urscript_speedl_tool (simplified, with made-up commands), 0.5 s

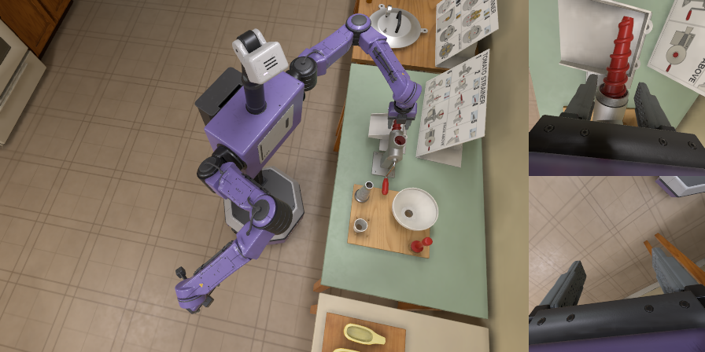R -262 1210 50, 0 100 0, 61 0 79, 94. L 474 1175 686, 17 98 -3, 97 -17 -19, 53. Base. Camera 1378, -5 93 38, 100 5 0

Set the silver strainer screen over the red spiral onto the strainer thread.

right: speedl(in_tool([0.000, 0.000, 0.000, 0.00, 0.00, 0.00]), a=5)
right: rq_move(0)
left: speedl(in_tool([-0.137, 0.056, -0.148, 0.09, 0.02, -0.91]), a=5)
left: rq_move(110)
set_base([0.000, 0.000, 0.000])
